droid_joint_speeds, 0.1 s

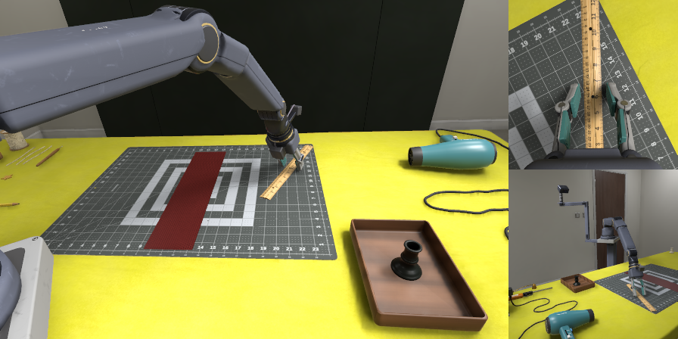R joints -28 82 6 49 -11 20 5, 695 351 783, 42 27 -87, 53 -85 0, 40. Camera 283 -235 1192, 38 77 -51, 88 -48 -6

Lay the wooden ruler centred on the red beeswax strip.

[0.00, 0.01, -0.01, 0.02, 0.00, -0.06, 0.01, 0.58]
